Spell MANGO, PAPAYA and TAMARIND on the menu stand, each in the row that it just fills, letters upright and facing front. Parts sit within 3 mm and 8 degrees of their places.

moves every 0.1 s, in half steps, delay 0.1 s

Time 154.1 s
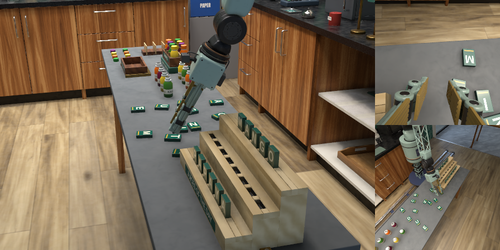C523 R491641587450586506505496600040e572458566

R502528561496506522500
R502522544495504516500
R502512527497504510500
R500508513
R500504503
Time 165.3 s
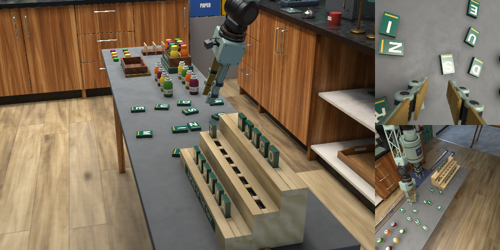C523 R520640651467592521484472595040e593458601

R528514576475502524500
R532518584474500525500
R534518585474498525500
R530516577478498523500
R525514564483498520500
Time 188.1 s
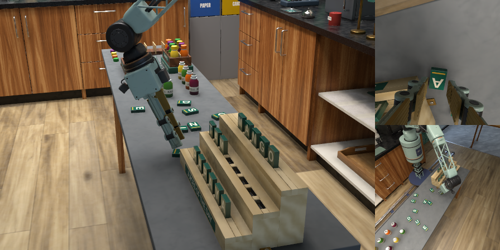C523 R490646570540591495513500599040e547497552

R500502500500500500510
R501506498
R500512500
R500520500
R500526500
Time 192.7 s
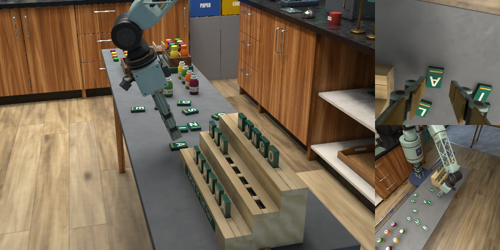C523 R488644581530594519473489596050e549490547

R524512505509488532500
R519508504505488534500
R516504505499490534500
R515502504492490534500
R513500502488492533500
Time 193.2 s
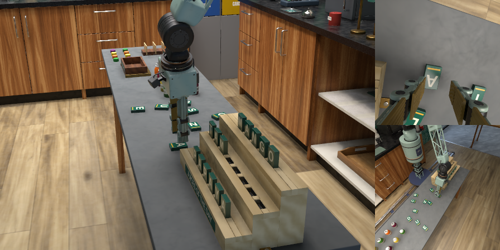C523 R493646582497597526469475592050e559468545

R512498504483496532500
R509498502479498532500
R506500505477498530500
R508502503476500529500
R508506499474502528500
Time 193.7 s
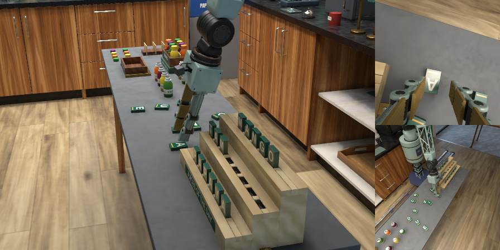C523 R495645583465593508473482595050e569458560

R508508496474500525500
R504504501473500522500
R503504502476502519500
R500504503481500516500
R498502503487500510500
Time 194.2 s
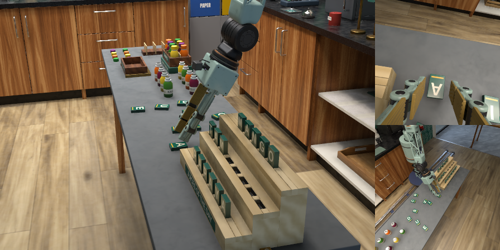C523 R496646582449586492477496597050e573461572

R499502504491500506500
hold
hold
hold
R500500500
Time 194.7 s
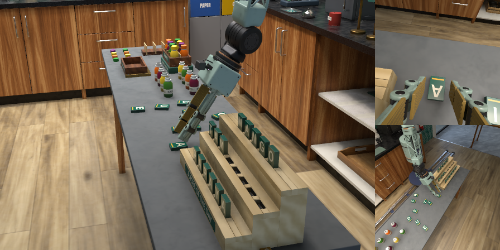C523 R496646582446583487477500597050e573463578

hold
R500504500
R502508501
R502516501
R500524500
R500528500
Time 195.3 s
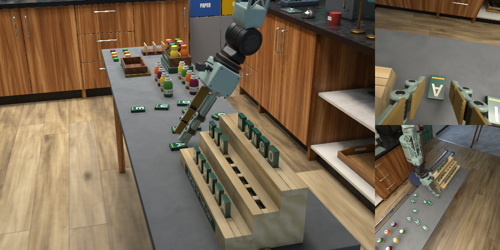C523 R496648582446583487477500597050e573465578

R500524500
R499516502
R499510502
R500504500
hold
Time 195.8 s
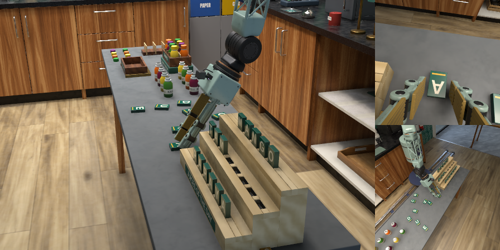C523 R496654583446583487477500597050e570470579

hold
hold
R500500500500500500460
R500500500500500500460
R500500500500500500460
R500500500500500500460
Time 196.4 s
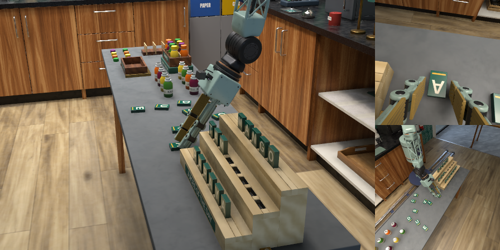C523 R496654583446583487477500597049e570470579

R500500500500500500463
hold
hold
R500494500
R500486500
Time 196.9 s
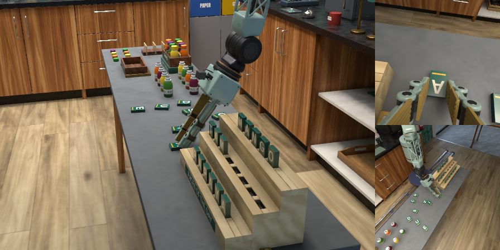C523 R496653583446583487477500597034e570469579

R499468494504498498500
R496450485508498493500
R491446468515498486500
R489454454523496480500
R486464445528496476500
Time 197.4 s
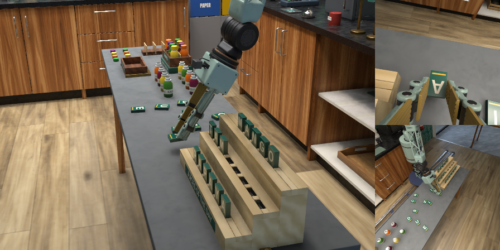C523 R495643578451587492474494597034e573460571

R489468442529498474500
R490470440529500472500
R493468440529500472500
R495466439526500472500
R500464440524502471500
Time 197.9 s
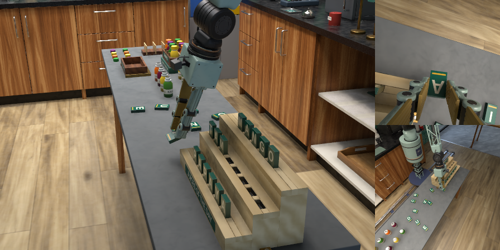C523 R493633561475595516468476592034e570449537

R504466438523504470500
R508466436521506468500
R512470437519508467500
R515472439515510466500
R519476442512510467500
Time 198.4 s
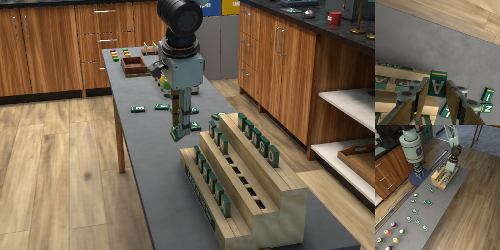C523 R496624544504594534466470589034e566452516

R521480441509512464500
R523484442506512465500
R527486448505514464500
R529488452502514464500
R530492453500514463500
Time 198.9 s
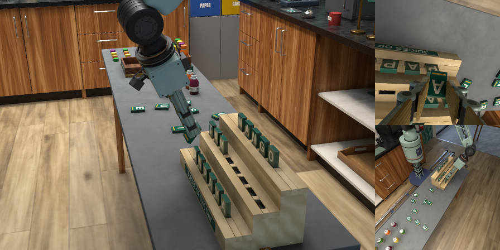C523 R502619530536586536467475591034e557466505

R532496454496514462500
R533496455496514462500
R535498459496514462500
R536500462493514462500
R538504466492512464500
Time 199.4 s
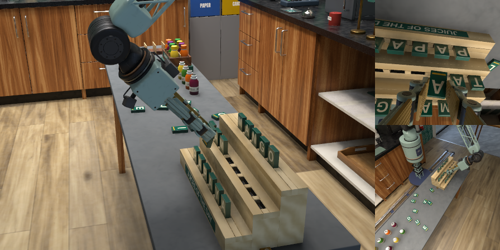C523 R510618519563572529471487595034e550480502

R539506471492512464500
R537516477494508471500
R532528487496506479500
R525526494497504488500
R513520500
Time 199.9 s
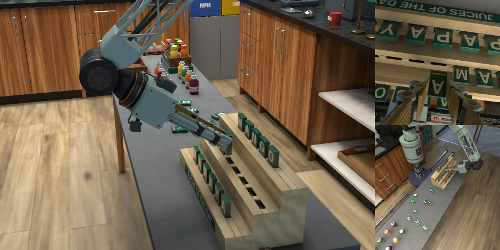C523 R520623513581556520476500597034e542500503

hold
R500504500
hold
R500500500
hold
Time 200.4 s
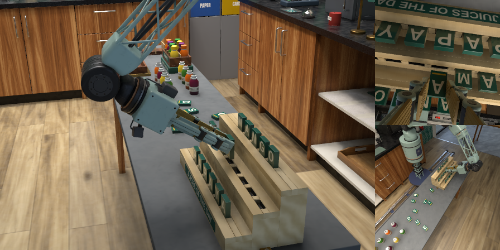C523 R520624513581556520476500597034e542500503

R500502500
R500508500
R500512500
R500512500
R500510500
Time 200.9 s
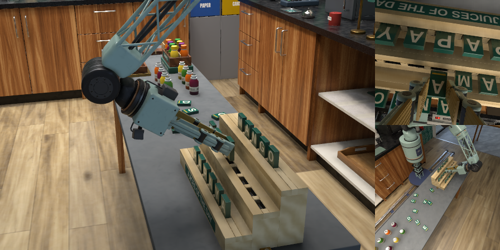C523 R520626513581556520476500597034e542502503

R500510500
R500510500
R500510500
R500510500
R500510500
